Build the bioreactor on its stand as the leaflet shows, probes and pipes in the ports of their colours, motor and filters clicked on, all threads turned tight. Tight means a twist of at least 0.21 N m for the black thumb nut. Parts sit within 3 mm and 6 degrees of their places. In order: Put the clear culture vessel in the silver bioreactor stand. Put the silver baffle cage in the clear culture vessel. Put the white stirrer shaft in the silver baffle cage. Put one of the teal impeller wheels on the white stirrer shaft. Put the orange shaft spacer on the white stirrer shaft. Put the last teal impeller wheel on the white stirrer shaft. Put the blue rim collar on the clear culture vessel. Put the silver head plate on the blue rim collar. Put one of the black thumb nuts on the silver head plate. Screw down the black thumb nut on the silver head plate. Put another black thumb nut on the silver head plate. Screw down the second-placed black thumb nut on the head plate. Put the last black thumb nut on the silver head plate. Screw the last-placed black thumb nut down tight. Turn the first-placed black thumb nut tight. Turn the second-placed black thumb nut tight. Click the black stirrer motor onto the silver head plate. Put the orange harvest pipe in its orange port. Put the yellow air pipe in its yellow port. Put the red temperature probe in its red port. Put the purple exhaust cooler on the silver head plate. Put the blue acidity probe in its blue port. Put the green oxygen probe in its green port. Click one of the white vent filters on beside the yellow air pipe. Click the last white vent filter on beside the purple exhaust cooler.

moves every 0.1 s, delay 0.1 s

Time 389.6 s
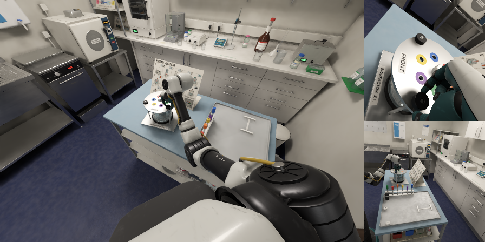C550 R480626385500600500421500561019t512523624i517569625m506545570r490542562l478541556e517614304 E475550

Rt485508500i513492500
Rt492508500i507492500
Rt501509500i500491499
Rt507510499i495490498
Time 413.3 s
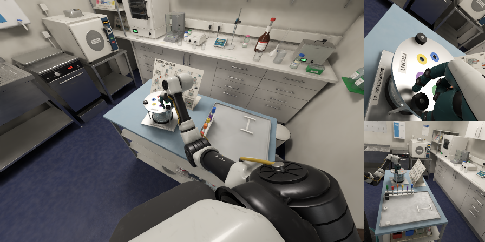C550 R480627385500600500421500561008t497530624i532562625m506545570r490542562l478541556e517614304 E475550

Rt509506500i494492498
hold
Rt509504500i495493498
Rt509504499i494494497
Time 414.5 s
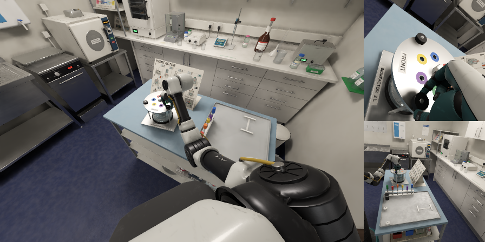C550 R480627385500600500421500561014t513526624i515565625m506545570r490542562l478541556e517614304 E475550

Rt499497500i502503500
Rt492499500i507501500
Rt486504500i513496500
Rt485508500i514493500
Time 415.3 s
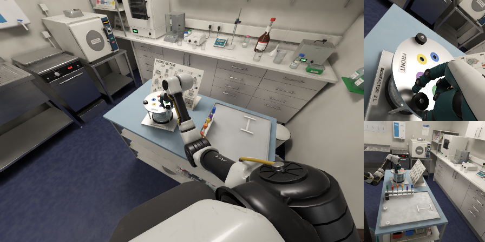C550 R480627385500600500421500561006t498532624i532560625m506545570r490542562l478541556e517614304 E475550

Rt509506500i495492498
Ri495493498
Rt510505499i495493497
Rt510505499i493493497
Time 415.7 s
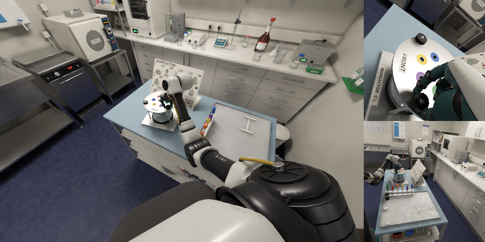C550 R480627385500600500421500561004t500533624i529560626m506545570r490542562l478541556e517614304 E475550

Rt511505498i493493497
Rt512506498i493493497
Rt512508498i494492497
Rt511509498i495491497
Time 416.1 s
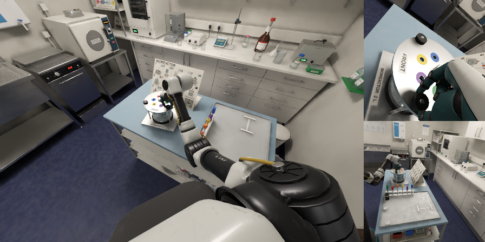C550 R480627385500600500421500561011t506528624i522564626m506545570r490542562l478541556e517614304 E475550

Rt509510497
Rt504499499i498501499
Rt502496499i499504499
Rt500496500i500504500
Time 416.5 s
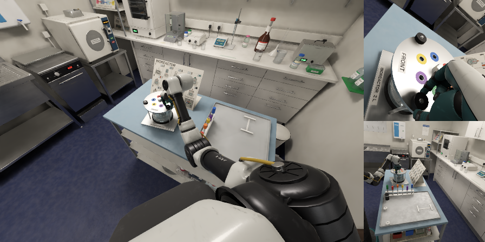C550 R480627385500600500421500561014t513526624i516566626m506545570r490542562l478541556e517614304 E475550

R499498498t495498500i505501500
Rt488502500i511498500
Rt485507500i514494500
Rt488508500i512492500
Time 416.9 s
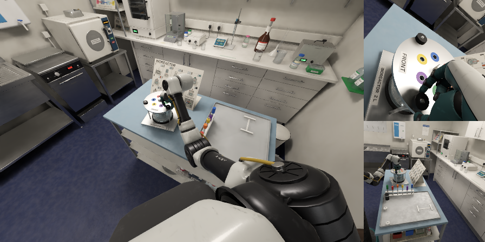C550 R480627385500600500421500561019t508523624i521568625m506545570r490542562l478541556e517614304 E475550

Rt496509500i505492499
Rt504510500i498491499
Rt508510499i493490497
Rt509506500i494492498
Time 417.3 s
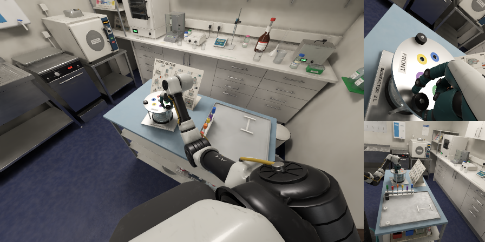C550 R480627385500600500421500561004t498533624i532560625m506545570r490542562l478541556e517614304 E475550

Ri494492498
Rt509505500i494493498
Rt510505499i494493497
Rt511505498i493493496
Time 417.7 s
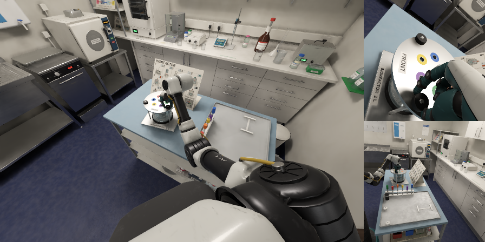C550 R480627385500600500421500561006t501532624i528561626m506545570r490542562l478541556e517614304 E475550

Rt511506498i493492497
Rt511507498i493492497
Rt510509497i495491497
Rt508510497i496490497
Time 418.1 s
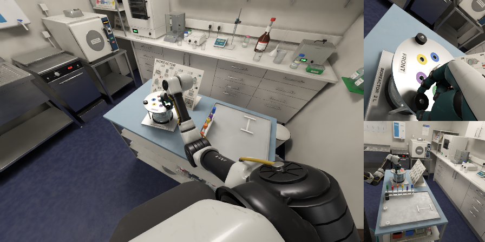C550 R480627385500600500421500561012t509528624i520565626m506545570r490542562l478541556e517614304 E475550

Rt503499499i497500499
Rt502497500i499503500
Rt501496500i500504500
Rt497497500i503503500
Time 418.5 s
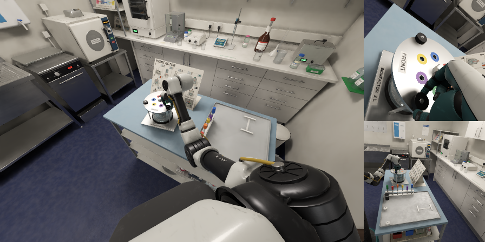C550 R480627385500600500421500561015t514525624i515567625m506545570r490542562l478541556e517614304 E475550

Rt491500500i509500500
Rt486504500i514495500
Rt486508500i514492500
Rt492508500i507492500
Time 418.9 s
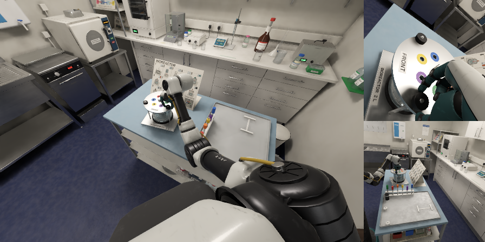C550 R480627385500600500421500561017t505524624i525568626m506545570r490542562l478541556e517614304 E475550

Rt500509500i499491499
Rt507510499i494490497
Rt509510499i494490497
Rt508505500i495493498
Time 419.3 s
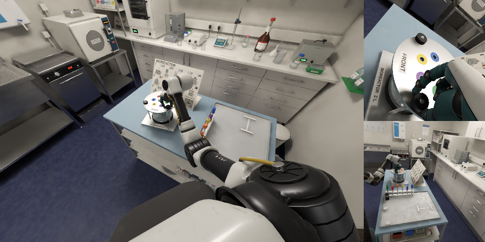C550 R480627385500600500421500561003t499534624i530559625m506545570r490542562l478541556e517614304 E475550

Rt509504500i495494498
Rt509504499i494494497
Rt510505499i494494497
Rt510505498i493493497
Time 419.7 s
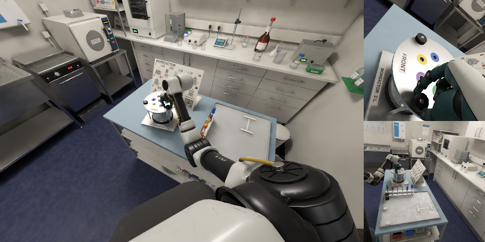C550 R480627385500600500421500561006t502532624i527561626m506545570r490542562l478541556e517614304 E475550

Rt511506498i493493497
Rt511507498i494492497
Rt510509497i495491497
hold
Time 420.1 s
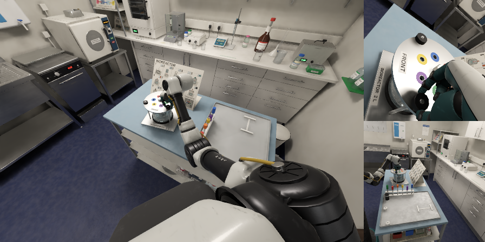C550 R480627385500600500421500561012t509528624i519564626m506545570r490542562l478541556e517614304 E475550

Rt503498500i498502500
Rt501495500i500505500
Rt499496500i501504500
Rt493498500i506502500
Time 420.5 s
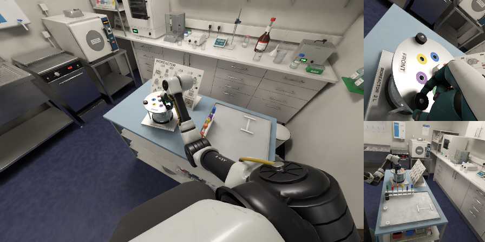C550 R480627385500600500421500561016t514525624i515567625m506545570r490542562l478541556e517614304 E475550

Rt487503500i512497500
Rt485507500i514493500
Rt489509500i510492500
Rt498509500i503492499
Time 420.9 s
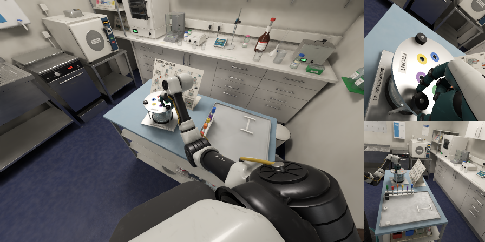C550 R480627385500600500421500561015t501525624i527566626m506545570r490542562l478541556e517614304 E475550

Rt505510499i497491498
Rt509510499i494490497
Rt508505500i494492498
Rt508505500i495493498
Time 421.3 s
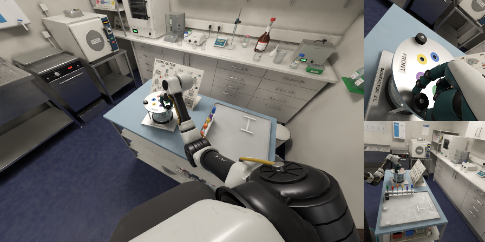C550 R480627385500600500421500561003t500534624i530559625m506545570r490542562l478541556e517614304 E475550

Rt509504499i495494497
Rt510505499i494494497
Rt511505498i493494497
Rt512506498i493493497
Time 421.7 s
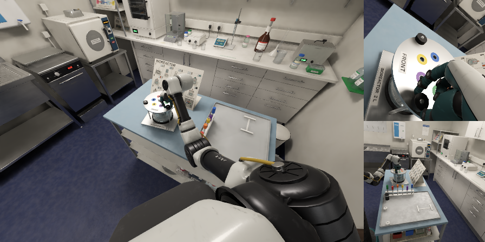C550 R480627385500600500421500561006t502531624i526561625m506545570r490542562l478541556e517614304 E475550

Rt512507498i494492497
Ri495491497
Rt509510497i496491497
Rt504500500i497501500
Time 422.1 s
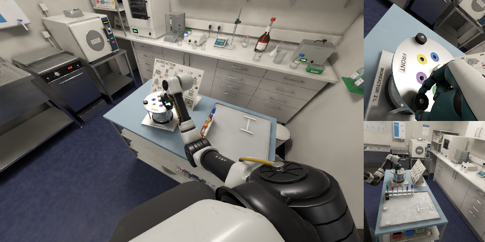C550 R480627385500600500421500561013t510527624i518564625m506545570r490542562l478541556e517614304 E475550

Rt503497500i499504500
Rt501496500i500504500
Rt497498500i504502500
Rt490501500i510499500
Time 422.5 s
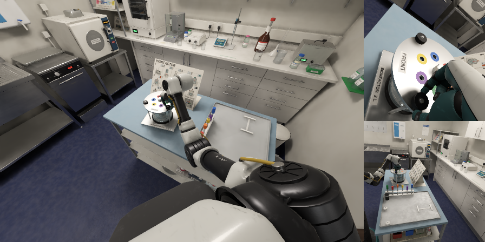C550 R480627385500600500421500561018t514524624i515568625m506545570r490542562l478541556e517614304 E475550

R499499499t485506500i514495500
Rt486508499i513492499
Rt494509499i506492499
Rt502509500i498491499
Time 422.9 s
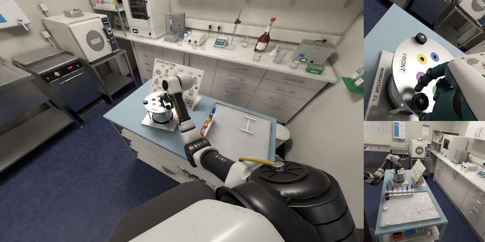C550 R480627385500600500421500561012t499527624i530564625m506545570r490542562l478541556e517614304 E475550

Rt508510499i494490498
Rt509506500i494492498
hold
Rt509505500i495493498
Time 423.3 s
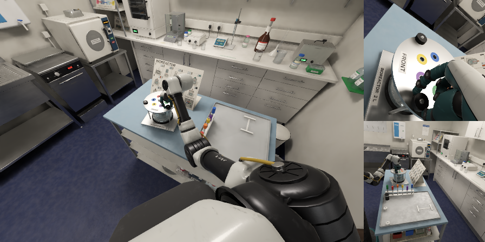C550 R480627385500600500421500561004t500533624i529559625m506545570r490542562l478541556e517614304 E475550

Rt510505499i494494497
Rt511505498i493494497
Rt512506498i493494497
Rt512507498i493493497
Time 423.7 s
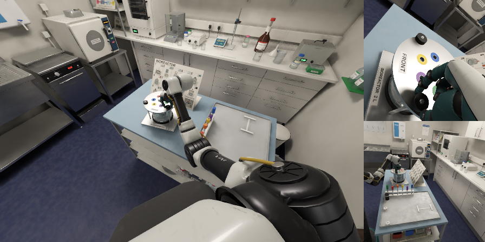C550 R480627385500600500421500561008t503530624i525562625m506545570r490542562l478541556e517614304 E475550

Rt511509498i494492497
Rt510510497i496491497
Rt505500500i497500500
Rt503498500i499502500
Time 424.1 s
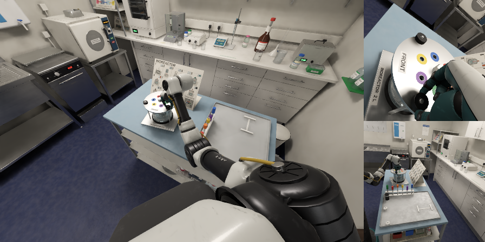C550 R480627385500600500421500561013t511527624i516565625m506545570r490542562l478541556e517614304 E475550

Rt502496500i500504500
Rt499497500i502503500
Rt493499500i508500500
Rt487504500i513496500
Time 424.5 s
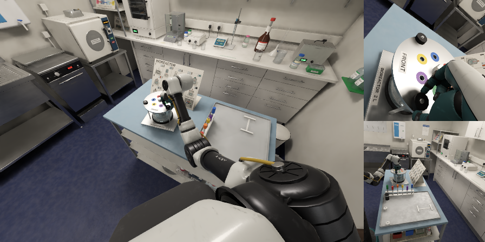C550 R480627385500600500421500561019t513523624i516569625m506545570r490542562l478541556e517614304 E475550

Rt486508500i514493500
Rt491509500i509492500
Rt499509500i501492499
Rt506510499i495490498
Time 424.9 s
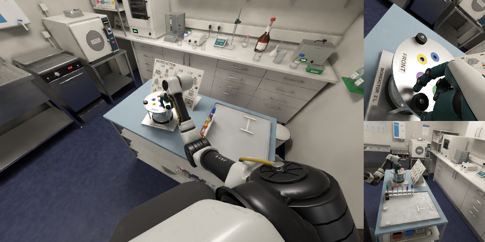C550 R480627385500600500421500561010t498529624i532563626m506545570r490542562l478541556e517614304 E475550

Rt508510499i493490497
Rt509506500i495492498
Rt509505500i495492498
Rt510505499i494493497
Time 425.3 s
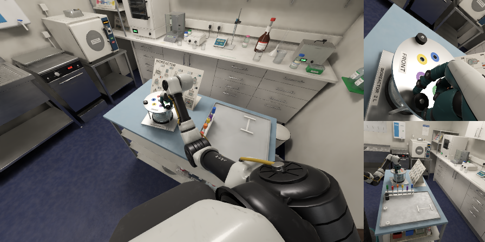C550 R480627385500600500421500561004t500533624i529560626m506545570r490542562l478541556e517614304 E475550

Rt511505499i493493497
Rt511505498i492493496
Rt511507498i493492497
Rt511508498i494492497
